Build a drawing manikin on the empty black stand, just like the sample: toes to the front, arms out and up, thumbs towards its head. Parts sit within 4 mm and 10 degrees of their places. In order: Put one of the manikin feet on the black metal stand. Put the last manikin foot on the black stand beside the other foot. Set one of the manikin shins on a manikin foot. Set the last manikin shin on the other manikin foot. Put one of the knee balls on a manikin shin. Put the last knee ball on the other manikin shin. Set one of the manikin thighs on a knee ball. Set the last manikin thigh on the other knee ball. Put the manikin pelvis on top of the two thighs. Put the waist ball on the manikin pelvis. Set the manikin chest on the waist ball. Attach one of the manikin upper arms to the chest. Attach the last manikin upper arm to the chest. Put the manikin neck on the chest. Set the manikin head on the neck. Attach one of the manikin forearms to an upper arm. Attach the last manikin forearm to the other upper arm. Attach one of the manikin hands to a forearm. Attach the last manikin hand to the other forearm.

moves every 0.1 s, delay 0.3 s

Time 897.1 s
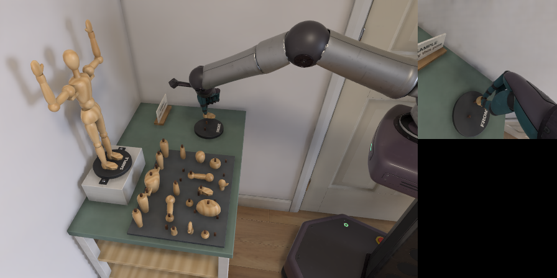C543 R496668472503600501517498599000t515538624i516556626m507544566r490541559l478541554e554570399

hold
R502503500500502500500
R502507500500503500500
R502510500
R502511500
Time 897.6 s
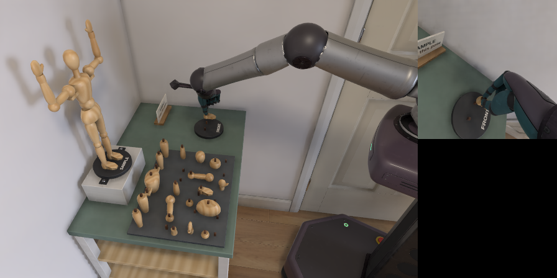C543 R496669473503600502517498599000t515538624i516556626m507544566r490541559l478541554e554571400

R501509500
R501507500
R501505500
R501504500
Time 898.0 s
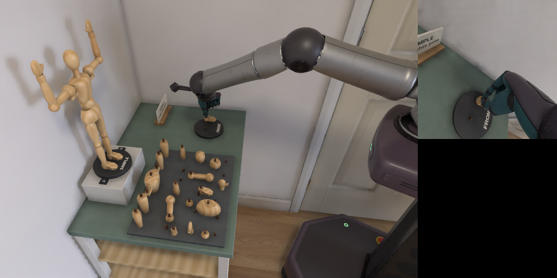C543 R496672473503600502519498598000t515538624i516556626m507544566r490541559l478541554e553574400

R501503500
hold
hold
hold
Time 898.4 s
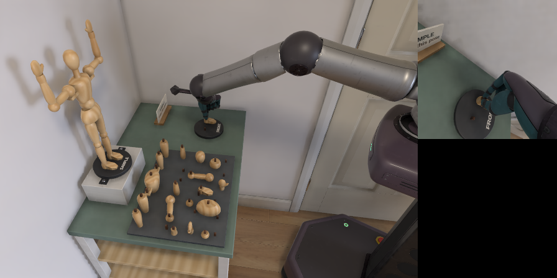C543 R496675473503600502520498598000t515538624i516556626m507544566r490541559l478541554e553576400

R501501500
R501503500
R501504500
R502504500t501504499i501495499
Rt500501500i500498500
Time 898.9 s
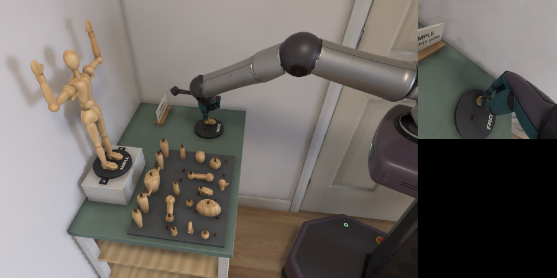C543 R496676473503600502519498598000t515538624i516556626m507544566r490541559l478541554e553577401

Rt500499500i500501500
Rt500497500i499503500
Rt500495500i499505500
Rt500494500i499507499m500499503r500500502l500499502
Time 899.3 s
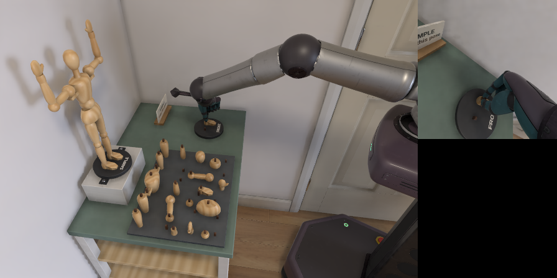C543 R496677473503600502519498598000t515538625i516556626m507544566r490541559l478541554e552578401

Rm500498504r500500503l500499504
Ri500503500m500498504r500500504
Rm500500502l501499503
Rm500500502r500500502l501500501
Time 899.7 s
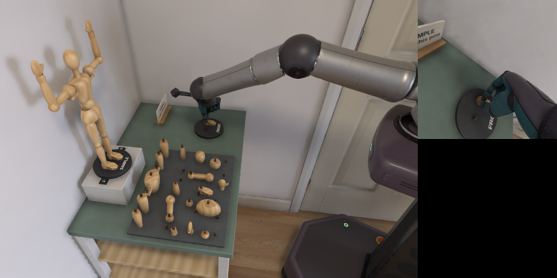C543 R496677473503600502519498598004t515533625i515560626m507544567r490541560l478540554e552578401

Ri500499500r500500502l501500501
Rm500500502l500500501
Rm500501502r500499501
Rr500499501
hold
R501496501m499501501
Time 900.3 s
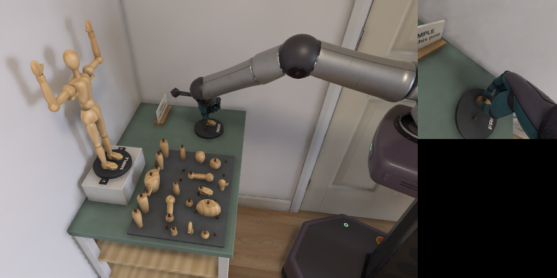C543 R496677473503600502519498598007t515531625i516563626m507542573r490541565l479539559e552578401

R501491501
R501486500
R501482498
R500479490500496500500
R500479480500492500500
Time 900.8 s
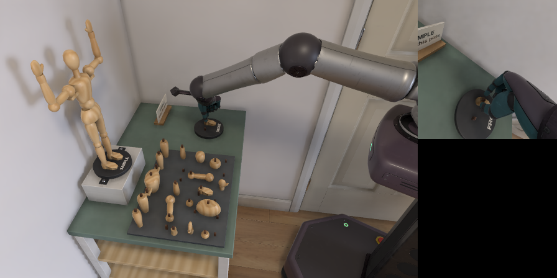C543 R496676473503600502519498598008t515531625i516563626m506543574r490540566l479539559e553577401

R499482469500486500500
R499486462500481500500
R499489458500478501500e510468475
R499492457499477501500e511471477
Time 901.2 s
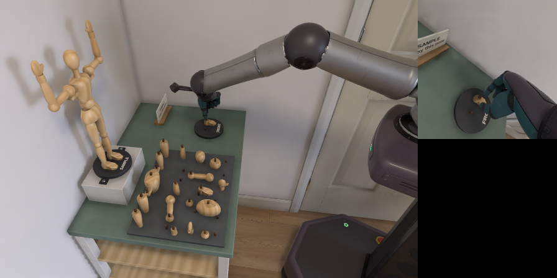C543 R496669469503600502513498599008t515531625i516563626m506544574r490540566l479539559e554570397

R499493457499477501500e511475478
R498495457499477500500e510479478
R498495456499478500500e510481479
R498496456499478500500e510483481
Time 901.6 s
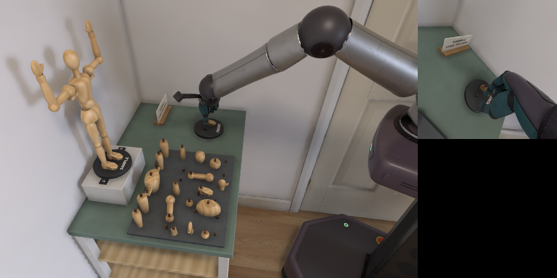C543 R495665454502600502486498599008t515531625i516563626m506544574r490540566l479539559e557559388

R499497456499477500500e510485482
R499498457499477501500e510486484
R499498457499477501500e509488485
R499499456499477500500e508490486
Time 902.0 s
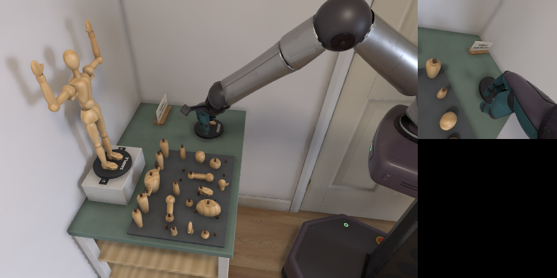C543 R494664438501600502459499591008t515531625i516563626m506544574r490540566l479539559e561551380

R498500456499477500500e507492488
R498501456500477500500e507493489
R498501457499478501500
R498502457499478500500
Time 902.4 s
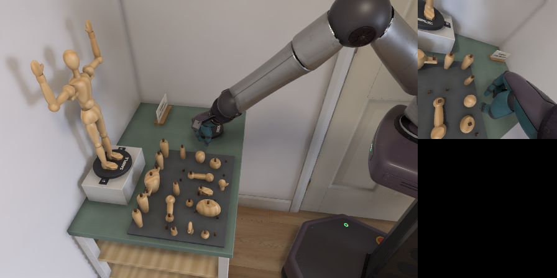C543 R493664421501600501434499575008t515531625i516563626m506544574r490540566l479539559e564547374

R499504457499477500500
R498505457499477500500
R499507461499479500500
R499508465499481500500
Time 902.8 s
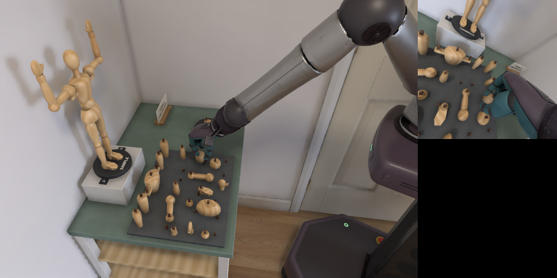C543 R492665406500600501416500554008t515531625i516563626m506544574r490540566l479539559e567544370

R500511473499487500500
R500512481500493500500
R500509490500497500500
hold
